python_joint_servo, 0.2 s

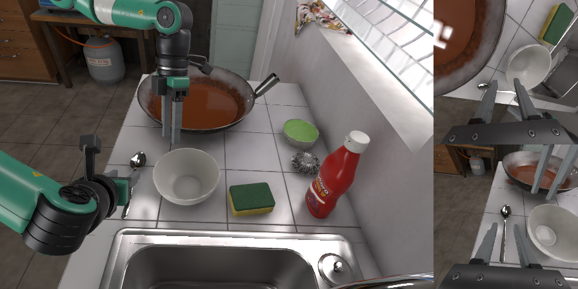R joints 26 8 68 -134 99 -116, 272 -140 76, 3 77 -64, 100 -4 0, 36. L joints -23 27 64 -159 85 54, 363 -45 107, -4 -36 -93, 53 -80 29, 36. Torso joints 559. Base. Camera 416 -484 513, 9 71 -70, 100 -5 7
right.servo_j([0.448, 0.136, 1.195, -2.344, 1.720, -2.018])
right.gripper.move(0.036)
left.servo_j([-0.398, 0.480, 1.114, -2.783, 1.491, 0.938])
left.gripper.move(0.036)
torso.move(0.559)
base.move(0.000, 0.000, 0.000)

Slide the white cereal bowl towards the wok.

right.servo_j([0.454, 0.229, 0.853, -2.361, 1.540, -2.196])
left.servo_j([-0.433, 0.540, 0.837, -2.771, 1.272, 0.898])
